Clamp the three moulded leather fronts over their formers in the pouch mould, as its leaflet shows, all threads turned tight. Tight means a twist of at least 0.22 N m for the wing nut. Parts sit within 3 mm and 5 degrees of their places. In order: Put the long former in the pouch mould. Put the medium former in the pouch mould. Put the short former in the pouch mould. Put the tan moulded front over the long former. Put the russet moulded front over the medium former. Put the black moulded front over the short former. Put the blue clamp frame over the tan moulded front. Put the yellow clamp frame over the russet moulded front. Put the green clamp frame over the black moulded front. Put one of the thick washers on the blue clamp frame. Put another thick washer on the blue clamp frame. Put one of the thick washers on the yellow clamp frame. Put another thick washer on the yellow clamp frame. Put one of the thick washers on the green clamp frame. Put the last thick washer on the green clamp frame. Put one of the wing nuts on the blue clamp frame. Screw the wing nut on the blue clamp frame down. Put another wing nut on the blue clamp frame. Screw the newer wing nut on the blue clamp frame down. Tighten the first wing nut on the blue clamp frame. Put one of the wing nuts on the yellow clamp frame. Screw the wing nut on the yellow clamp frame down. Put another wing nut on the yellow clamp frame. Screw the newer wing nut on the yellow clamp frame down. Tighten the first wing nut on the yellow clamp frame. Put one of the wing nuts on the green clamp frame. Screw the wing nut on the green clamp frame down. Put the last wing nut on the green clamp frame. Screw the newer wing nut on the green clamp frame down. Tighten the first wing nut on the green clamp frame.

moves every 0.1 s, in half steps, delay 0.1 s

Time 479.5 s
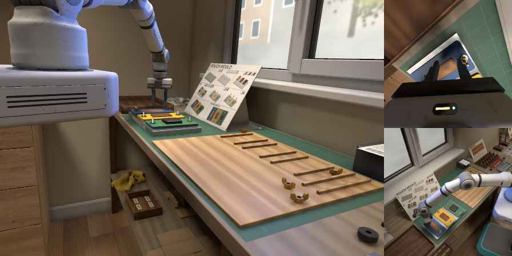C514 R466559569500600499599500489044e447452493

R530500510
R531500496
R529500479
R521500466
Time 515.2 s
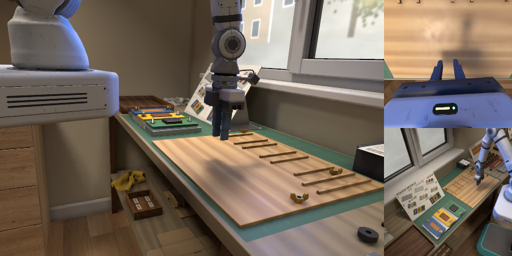C514 R521552415499600501547501412026e497403412

R564498408498526499500
R565498406498526499500
R565500406498526499500
R564500408500526500500
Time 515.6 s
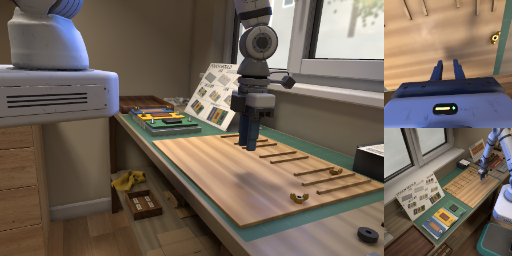C514 R533552398500600501532501405026e501406398

R564500408500524500500
R564504408498524499500
R560510412498524499500
R548522431498520499500
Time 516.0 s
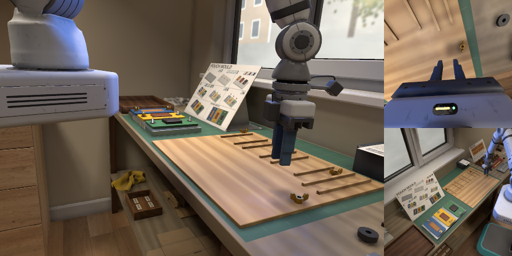C514 R548553376500600501511501401026e504411385

R534530453500514500500
R516522477
hold
R500500500498500499500
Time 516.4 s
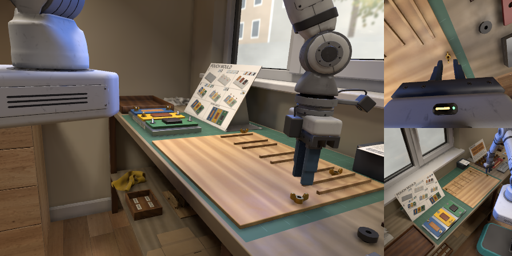C514 R554557367499600501503501400026e508418378

hold
hold
R500518500
R500536500
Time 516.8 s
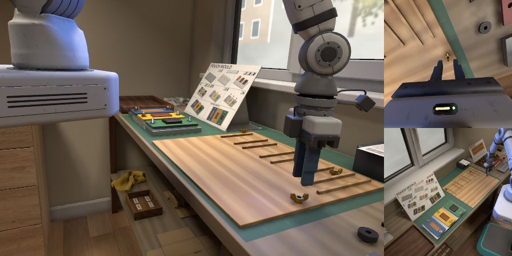C514 R554557367500600501503501400026e508418378

R500544500
R500538500
R499528502
R500518500
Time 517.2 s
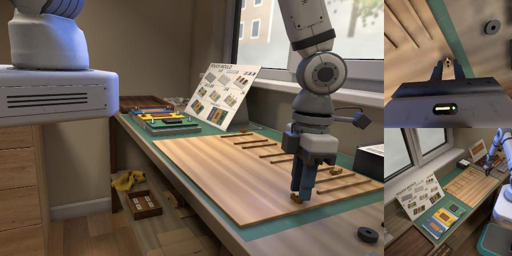C514 R554566367500600501503501400026e512424377

R501510498
hold
R500500500
R500498500500500500474
hold
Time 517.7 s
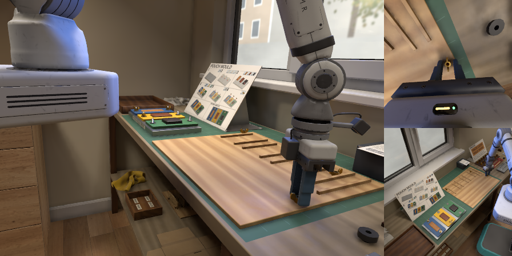C514 R554568367500600501503501400026e513426377

hold
hold
hold
hold
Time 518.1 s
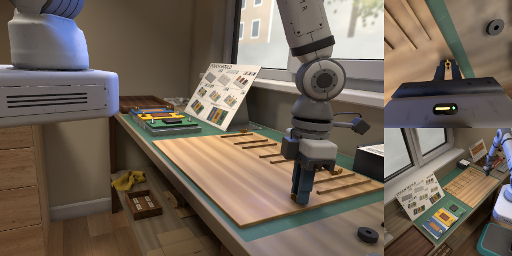C514 R554568367500600501503501400015e513426377

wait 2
R499468502500498500500
R499434504500496500500
R494410518500488500500
R483410538500480500500
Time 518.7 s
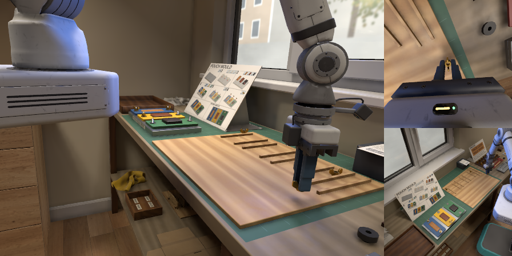C514 R554559368500600501505501400015e510421378

R475428564500476500500
R467450586499474502500
R463476597499474502500
R462490602502476501500
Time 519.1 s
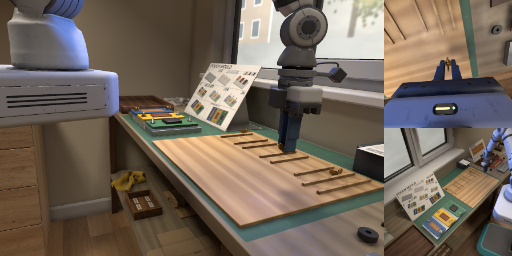C514 R548545382500600500523500403015e502407387

R459498602502476501500
R460500603502474501500
R460500603500474500500
R460500603500476500500
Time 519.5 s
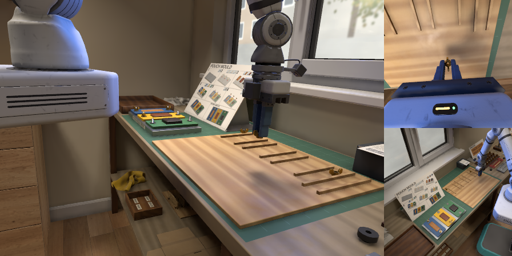C514 R541545401500600500538500408015e499403400

R459500602502476501500
R460500603503474500500
R460500603503474500500
R460498603502476501500
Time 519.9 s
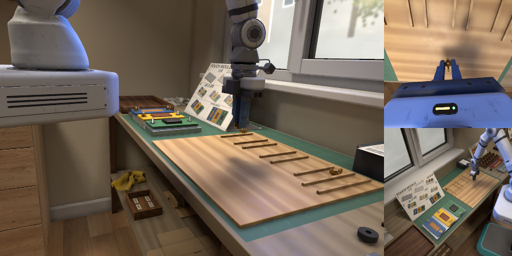C514 R532545426500600500557500418015e495402414

R460500603500476500500
R460500603500476500500
R459500602502474501500
R459498602502474501500
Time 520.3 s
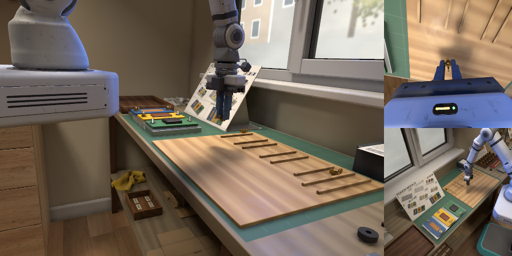C514 R524545447500600499570500429015e490401429

R460500603502474501500
R460500603502476501500
R460500603500476500500
R459498602500476500500
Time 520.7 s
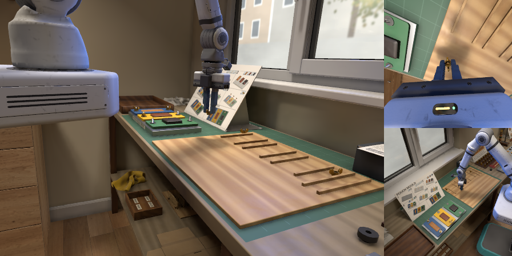C514 R516545469499600500582500443015e483403442

R460498603503474500500
R462500602502474501500
R462500602502476501500
R459500602500476500500
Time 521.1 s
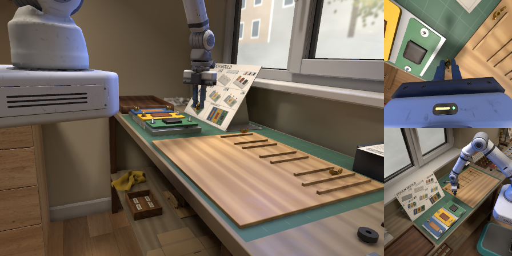C514 R507545491499600499591500459015e476406454

R459498602500474500500
R459498602502474501500
R460498603503476500500
R460500603501476498500
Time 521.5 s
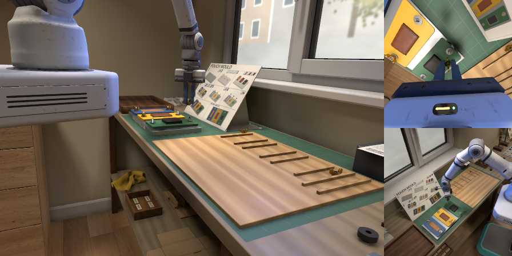C514 R499545512499600499597501477015e469411464

R460500603500474500500
R463500597502476501500
R468502581502482501500
R475504559502488501500
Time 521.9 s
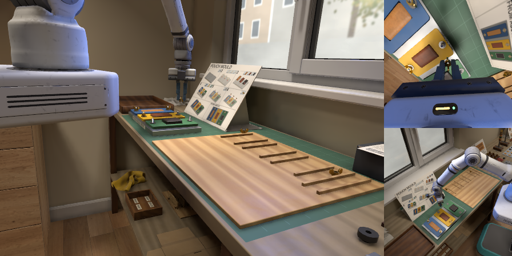C514 R491545533500600499600500494015e463419474

R487502533
R496500512501498498500
hold
R501500498500500500500
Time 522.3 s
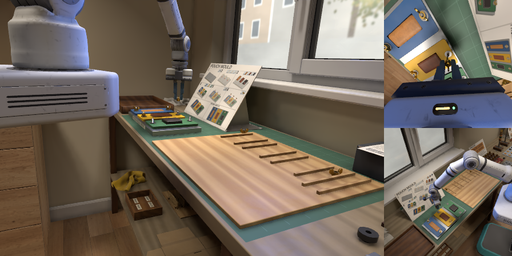C514 R489546540500600500600500498015e461423478

R501500498
R501502498
R500518500
R500536500
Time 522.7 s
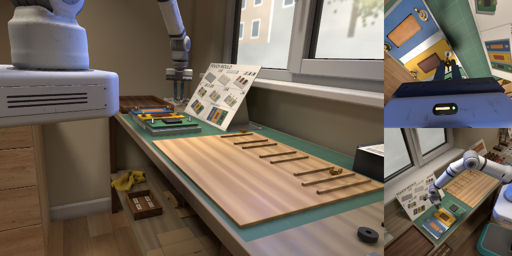C514 R489546539499600500600501498015e461424478

R500548500
R500546500
R498536499
R498524499
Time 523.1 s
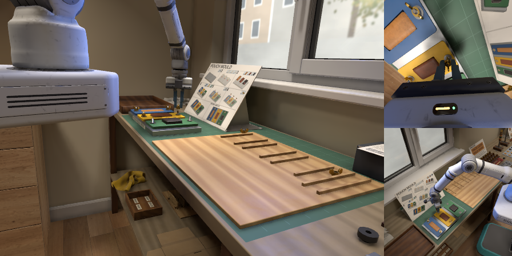C514 R489556539499600500600501498015e462429480

R500518500
R500516500500504500500
R500512500500528500500
R500504500500556500500
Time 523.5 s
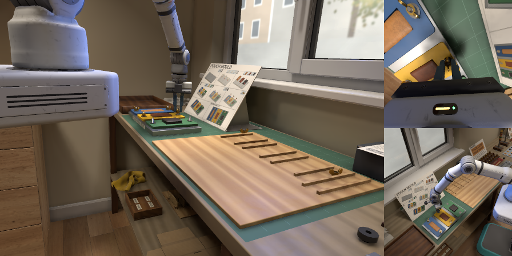C514 R489560539499600499600501495015e462433482

R500502500500570500500
R500502500500568500500
R500502500500544500500
hold
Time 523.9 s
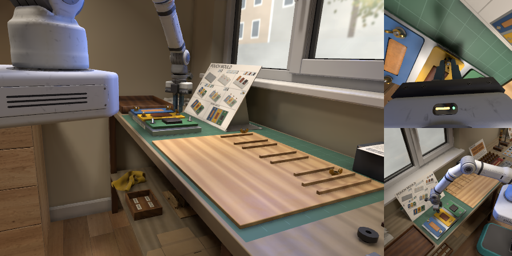C514 R489560539499600500587500451015e462433482

hold
hold
R500502500500500500529
hold
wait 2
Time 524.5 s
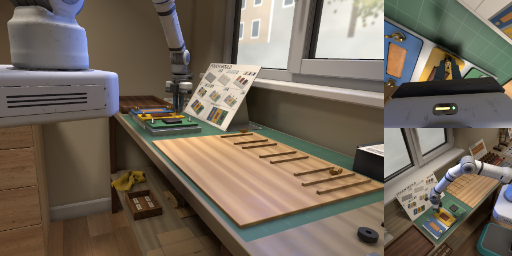C514 R489560539499600500586500449015e462433482

hold
hold
hold
hold
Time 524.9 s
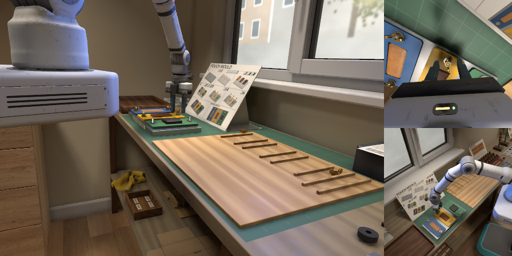C514 R489560540499600500586500449044e462433482

R498498499500492500500
R496492495500474500500
R493488492500462500500
R493488492500458500500
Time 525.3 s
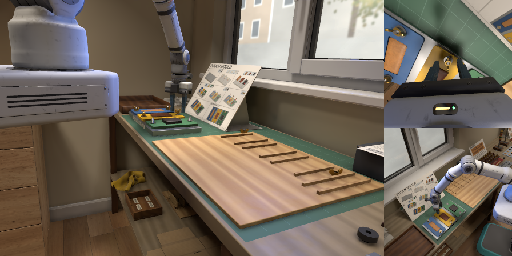C514 R488559539499600500591500459044e462432482

R489492489500458500500
R479494484500460500500
R478498483500470500500
hold
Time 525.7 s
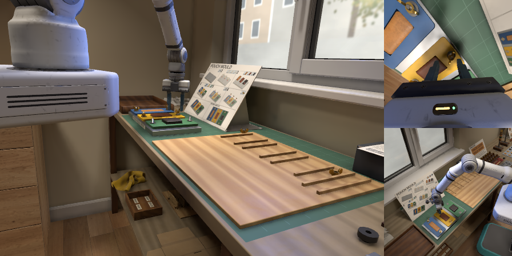C514 R485557536499600500599500487044e461429481

R497500498500496500500
hold
hold
R486500495
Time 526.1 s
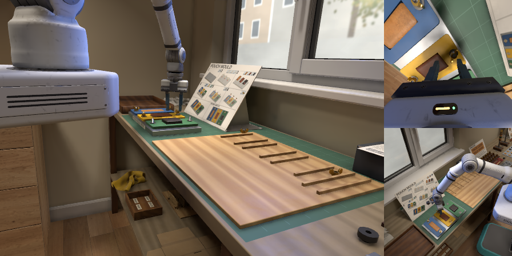C514 R484558536500600500600500491044e460428480

R474500495
R469500504
R474500518
R481500531
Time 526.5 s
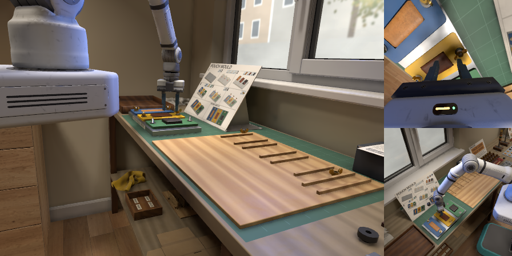C514 R480558535500600500600500491044e458427481

R492500539
R505500539
R517500536
R527500521
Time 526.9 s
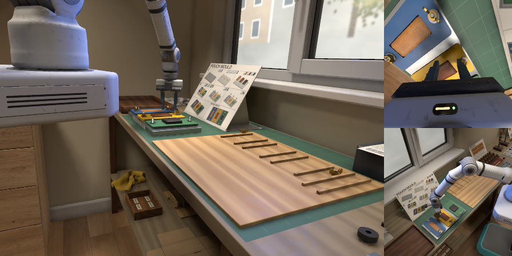C514 R479558543500600499600500491043e456431483

R532498507
R531500489
R528500476
R515500464
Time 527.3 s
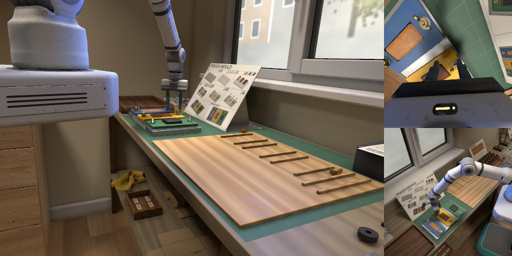C514 R485558544499600500600501491043e459433483

R502500458
R487500457
R477500467
R471500485
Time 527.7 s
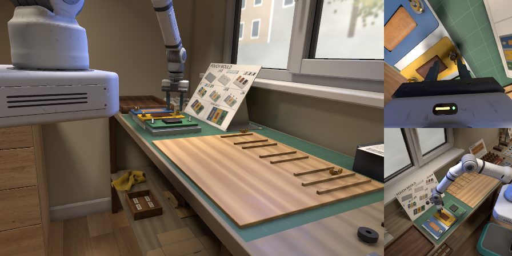C514 R485558537499600500600501491044e460429481

R469500501
R471500515
R477500530
R491500538
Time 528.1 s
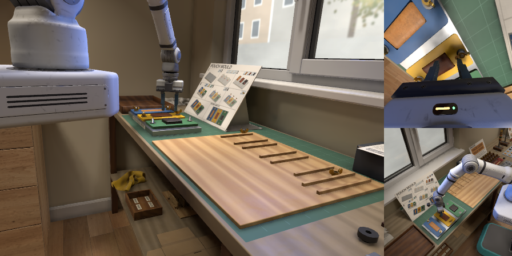C514 R480558536500600500600500491044e457427481

R504500541
R517500536
R526500525
R532500507
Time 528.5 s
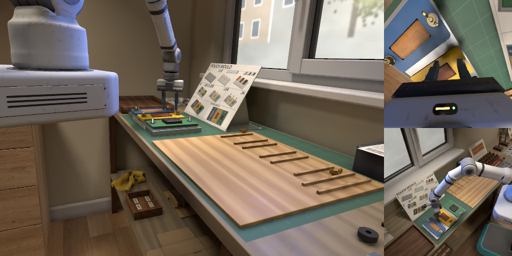C514 R480558544500600499600500491043e457432484

R531500493
R527500478
R517500465
R503498460
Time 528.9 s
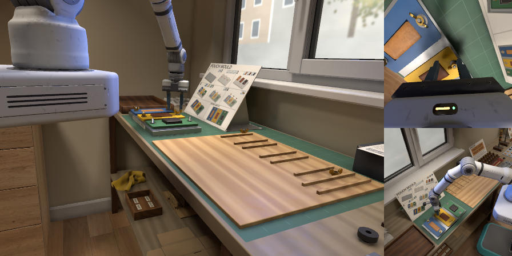C514 R485558543499600500600501491043e460433483

R490500457
R477500467
R472500481
R470500500
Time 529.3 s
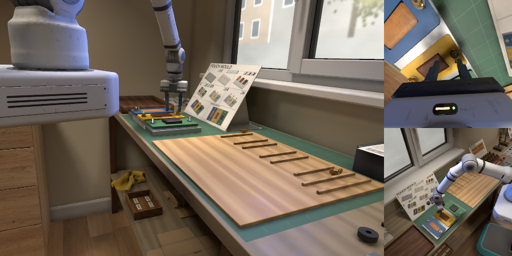C514 R483558535500600500600500491044e460428481

R469500514
R475500529
R488500539
R505500539
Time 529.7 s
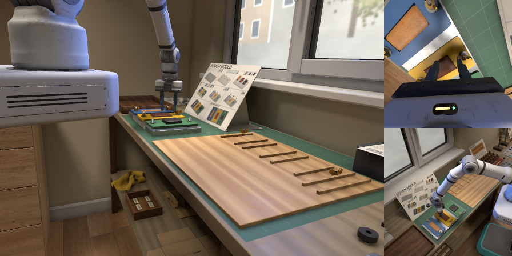C514 R478558539500600499600500491044e457428482

R516498538
R526500525
R530500510
R529500492
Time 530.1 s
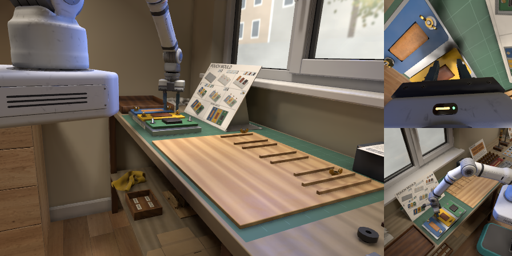C514 R481558545499600499600500491043e457433484

R529500479
R519500466
R506500459
R490502457
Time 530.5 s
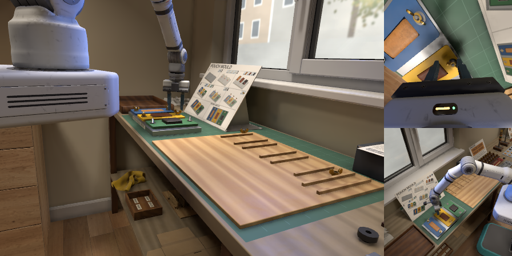C514 R486558541499600500600501491043e460432482

R480500464
R472500481
R468500496
R469500511
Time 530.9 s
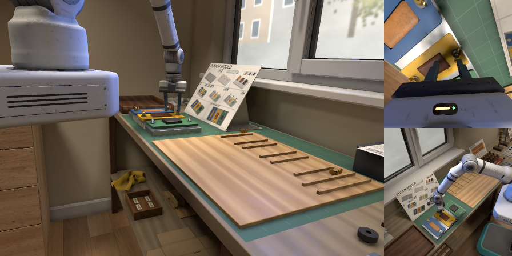C514 R482559535500600500600500491044e459428481

R475500526
R488500539
R501500541
R515498537
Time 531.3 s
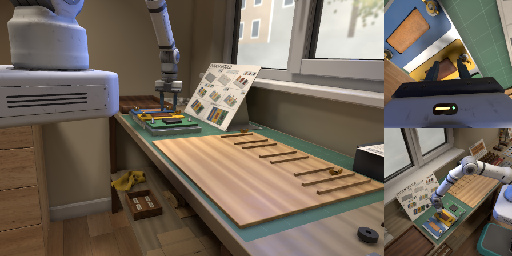C514 R478559540500600499600500491044e456430483

R525500527
R531500512
R531500496
R527500481
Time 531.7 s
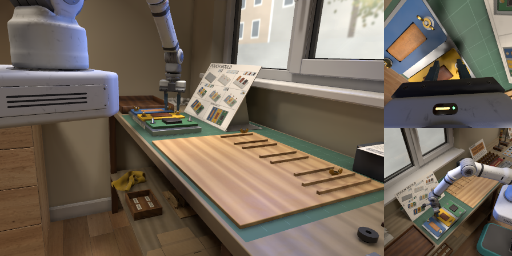C514 R483559545499600499600501491043e458434484

R520500467
R507500458
R496500456
R492500471
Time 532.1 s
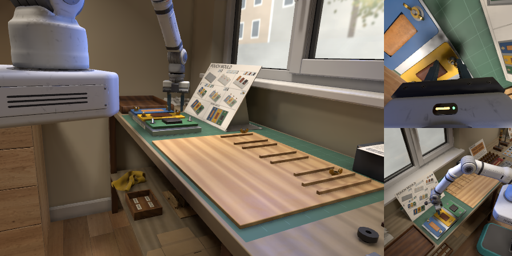C514 R486559539499600500600501491044e461431482

hold
hold
R498500499
R500498500
R514500511
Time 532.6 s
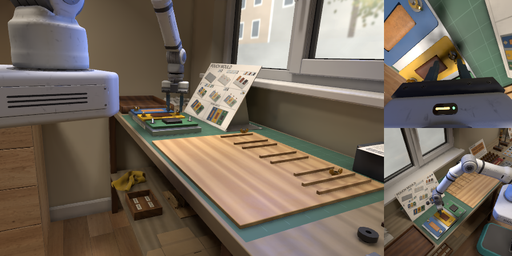C514 R485559536500600500600500491044e461429481

R526500522500502500486
R522508517
R509514507
R500512500
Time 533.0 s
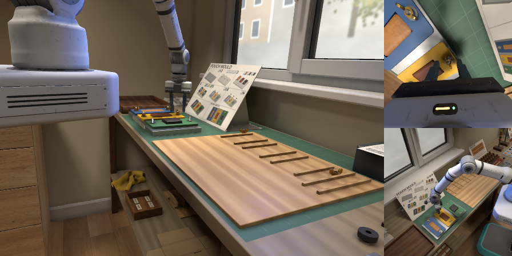C514 R489559539500600500600500490038e462432482

hold
hold
R500498500500500500470
hold
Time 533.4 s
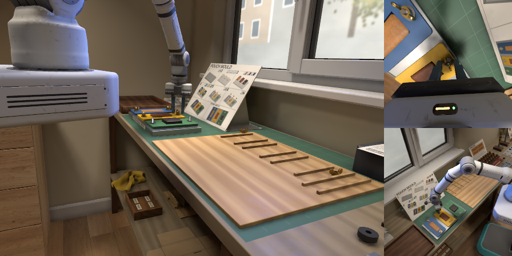C514 R489561539500600500600500490030e462434482

R500500500
hold
R500500500500506500500
R500500500500544500500
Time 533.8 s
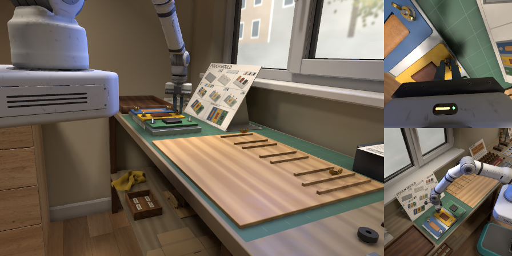C514 R489561539500600500600500490014e462434482

R500500500500586500500
R500500500500608500500
R500500500500610500500
R500500500500612500500
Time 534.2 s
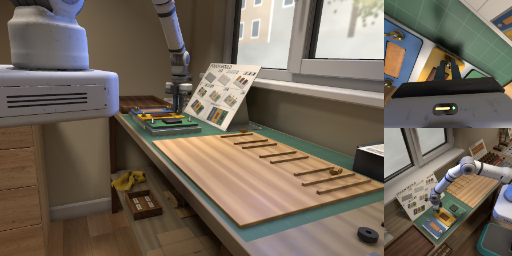C514 R489561539500600500582500443014e462434482

R500500500500612500500
R500500500500612500500
R500500500500612500500
R500500500501612498500
